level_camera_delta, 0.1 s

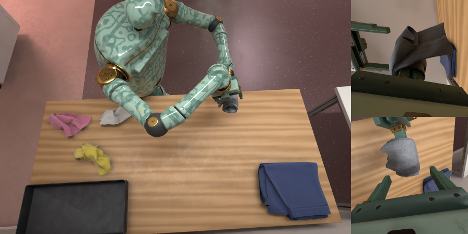R 244 814 406, 43 90 1, 90 -43 2, 92. L 270 869 434, 3 -6 -100, 55 83 -3, 3. Base. Camera 1108, 0 93 36, 100 0 0

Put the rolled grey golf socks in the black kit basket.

R500500500 L501500500499502531497 B500500500
